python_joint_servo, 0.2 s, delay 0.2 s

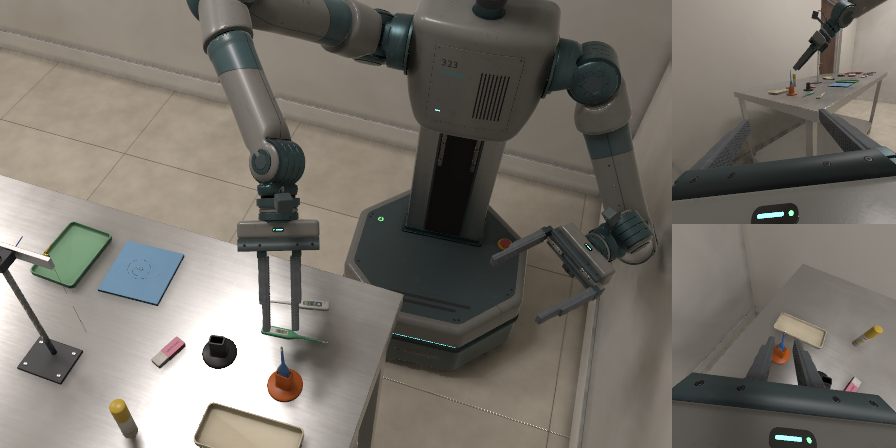R joints -47 146 39 96 -93 27 51, 804 -223 143, 71 21 -67, 29 -96 0, 34. L joints 11 28 2 136 -112 56 -11, 566 157 57, 67 -74 -7, -74 -67 6, 128. Torso joints 533. Camera 1351 -3 1081, -63 -15 -76, -25 97 1
right.servo_j([-0.815, 2.557, 0.680, 1.681, -1.626, 0.469, 0.886])
right.gripper.move(0.034)
left.servo_j([0.195, 0.490, 0.037, 2.367, -1.963, 0.983, -0.190])
left.gripper.move(0.128)
torso.move(0.533)

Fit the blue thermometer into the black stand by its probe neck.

right.servo_j([-0.975, 2.535, 0.797, 1.659, -2.021, 0.494, 1.190])
right.gripper.move(0.028)
left.servo_j([0.195, 0.490, 0.037, 2.368, -1.963, 0.984, -0.188])
torso.move(0.532)
